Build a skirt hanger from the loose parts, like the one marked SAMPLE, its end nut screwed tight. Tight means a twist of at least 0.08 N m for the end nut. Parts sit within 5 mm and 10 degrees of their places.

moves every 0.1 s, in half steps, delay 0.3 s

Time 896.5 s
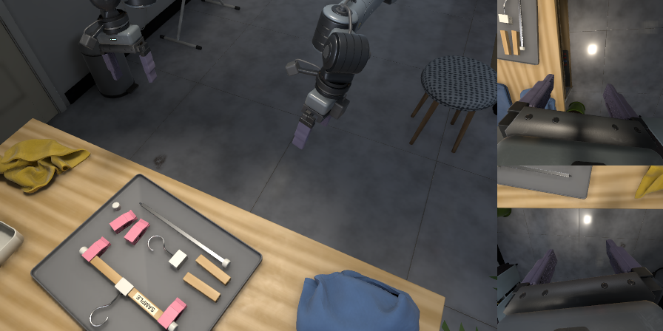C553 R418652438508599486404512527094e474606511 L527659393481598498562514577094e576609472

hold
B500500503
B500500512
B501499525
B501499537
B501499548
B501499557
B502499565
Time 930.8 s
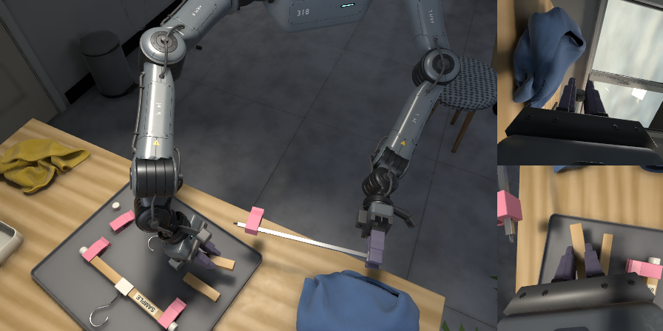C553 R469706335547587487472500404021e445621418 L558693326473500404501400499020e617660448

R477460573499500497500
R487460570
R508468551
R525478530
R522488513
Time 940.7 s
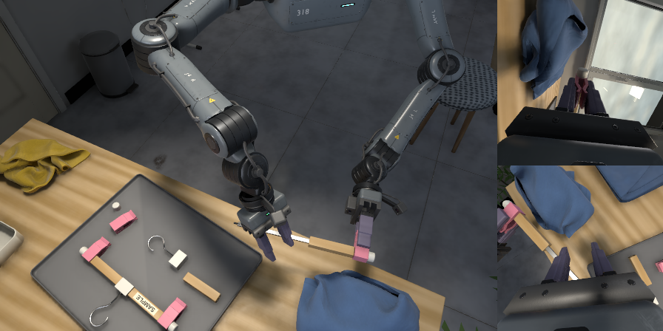C553 R505687332529587460419500441042e443616419 L553692335473500404503400500021e622662451

R399536519499564502500e469508522
R401540529499564502500e474504521
R404540535500564500500e477514520
R406542540500564500500e480518517
R411540540500562500500e487514512
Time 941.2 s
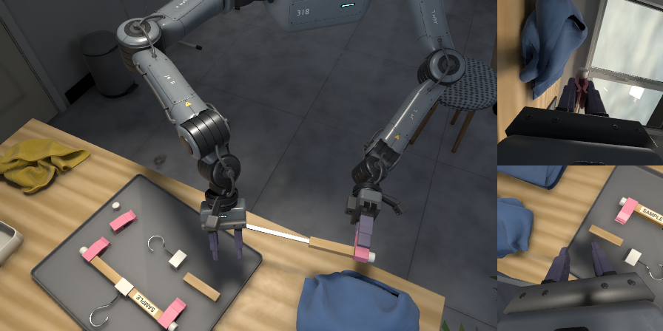C553 R476696334500587450400500499042e433620426 L553692335473500404503400500021e622662451

R424534536500552500500
R442526527500540500500
R462516517502526501500
R484506505
R496502500500504500500
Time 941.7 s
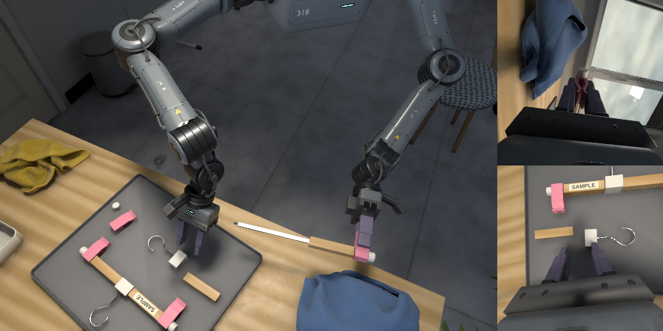C553 R452706344474587457414500551042e428623431 L553692335473499404503400500021e622662451

hold
hold
hold
R495510493
R489522486
R487534485
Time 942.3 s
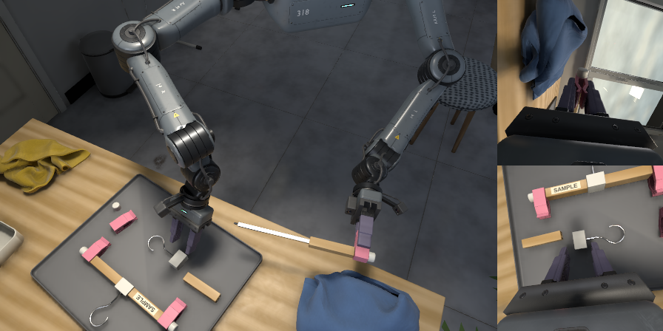C553 R449707346471587460419500559042e428624431 L553692335473499404503400500021e622662451

R489538486
R493536492
R497528496
R498514499
hold
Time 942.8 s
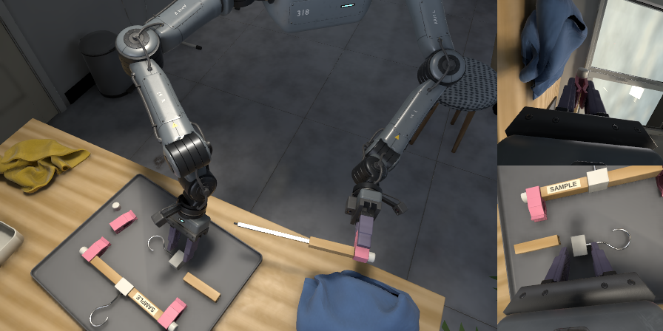C553 R446714343471587460419500559042e430627429 L553692335473499404503400500021e622662450

hold
R501500498500500500460
R501500498500500500460
R500500500500500500460
hold
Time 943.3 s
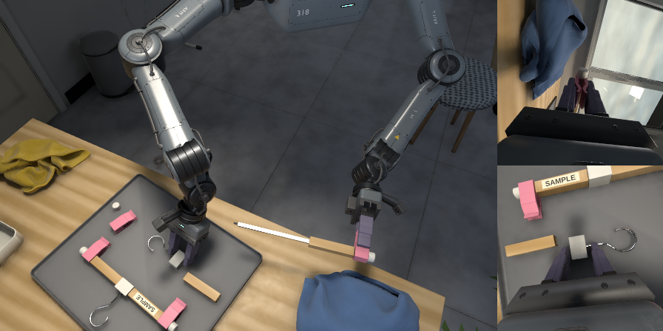C553 R446718343471587460419500559042e431629429 L553692335473499404503400500021e622662451

R500500500500500500461
hold
hold
hold
hold
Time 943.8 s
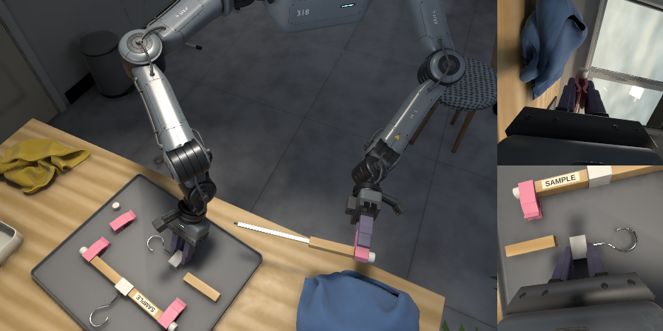C553 R446718342471587460419500559027e431629429 L553692335473499404503400500021e622662451

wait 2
R500484500
R503468499500498500500
R507458495500484500500
R511458492500466500500
R519470489500452500500
R523488489500442500500
R526496488500438500500
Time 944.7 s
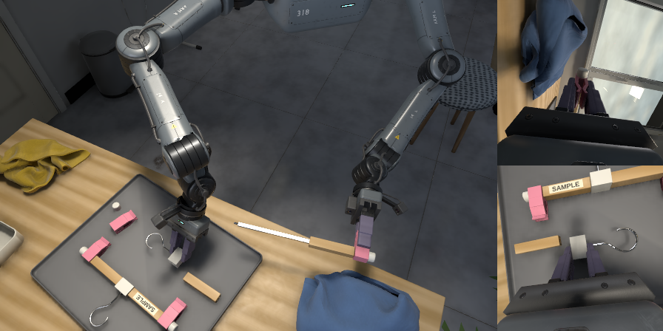C553 R447712342473587458416500554027e429626430 L553692335473499404503400500021e622662451

R526496488498436499500e482488518
R526496488498436499500
R523496489500436500500
R525496490501436498500
R527496491501438498500
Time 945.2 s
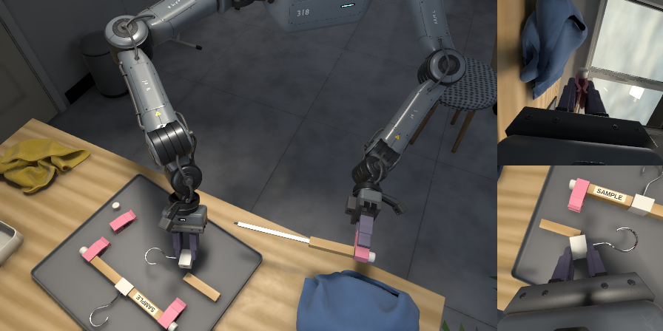C553 R453708339498587450400499504027e422623436 L553692335473500404503400500021e622662451

R526496493500438500500
R525496495500438500500
R522496496500438500500
R522496496500438500500
R522498496500440500500
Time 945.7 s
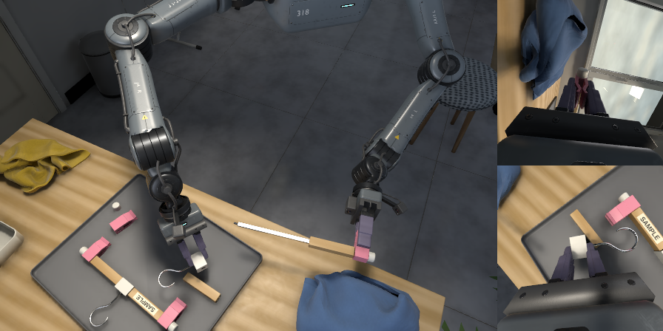C553 R460707337527587458416500446027e424623435 L553692335473499404503400500021e622662451

R520498496500444500500
R514498498500456500500
R510496498500468500500
R504498500500482500500
hold
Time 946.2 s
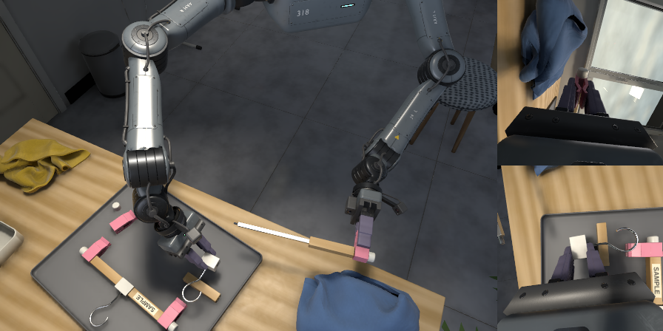C553 R466707336545587479458500409027e437621424 L553692335473499404503400500021e622662450

R500502500
hold
hold
hold
hold
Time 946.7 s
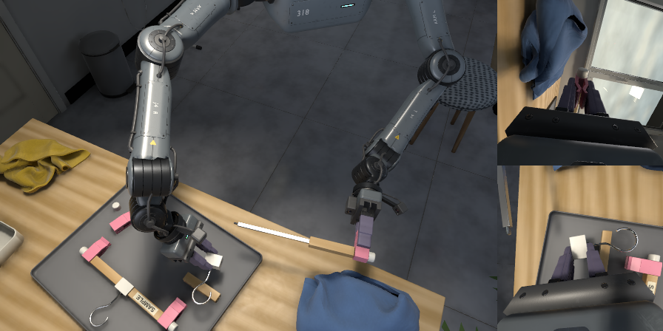C553 R467706336548587486473500404027e443621419 L553692335473499404504400500021e622662451

R498492513
R498482526
R498468544
R500458558500498500500
R506454564
R515458559502500501500
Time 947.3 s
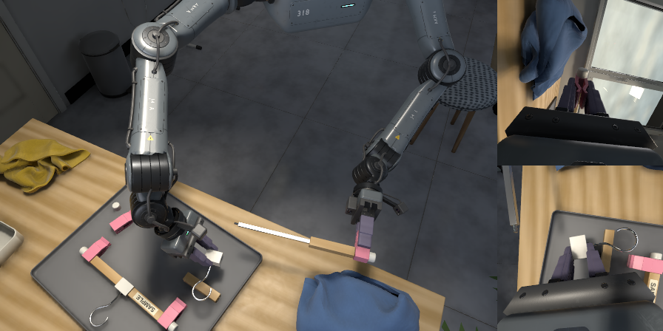C553 R467704338548587486472500404027e439619422 L554692335473499404503400500021e622662451

R523468543
R527480527
R521488513
hold
R502500501
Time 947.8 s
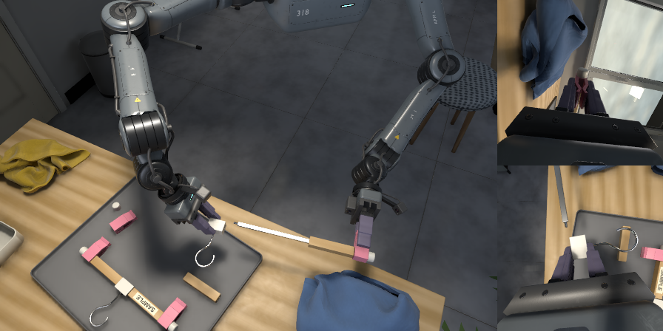C553 R470694353547587486472500404027e423614435 L553692335473500404504400500021e622662450

R500500500
hold
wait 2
R504500497
R508500497
R509500496
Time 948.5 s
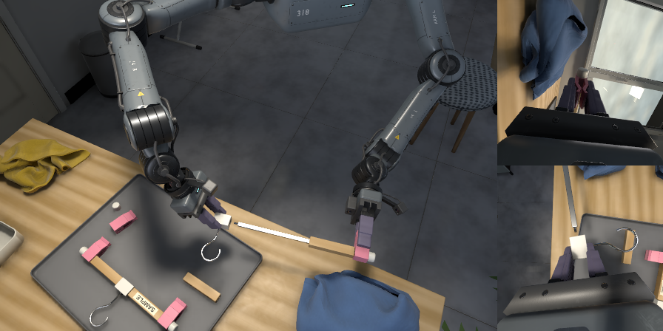C553 R473692355548587487473500404027e423614436 L553692335473499404503400500021e622662451

R508500497
R510500498e506494496
R510500498e506492496
R511500496 Le501494498
R509500496
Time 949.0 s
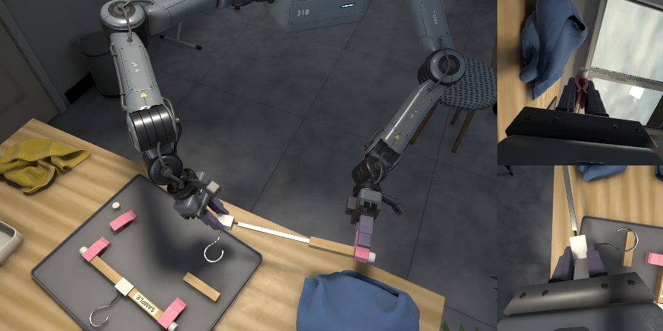C553 R475692354548587487473500404027e423614435 L553692335473499404503400500021e622662451

R509500496
R508500497
R508498497
R508500497
R505500498
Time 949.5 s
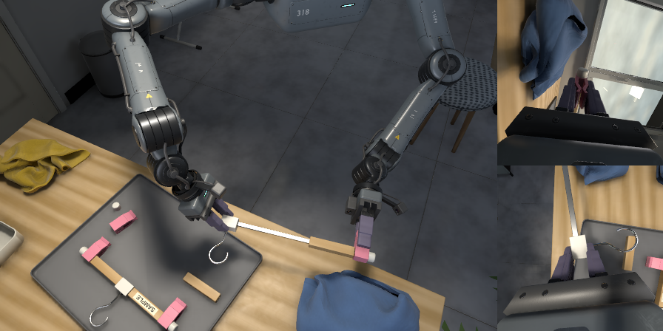C553 R477692353548587487473500404027e425612434 L553692335473499404503400500021e622661450

hold
hold
R515500496
R534500490
R553500484
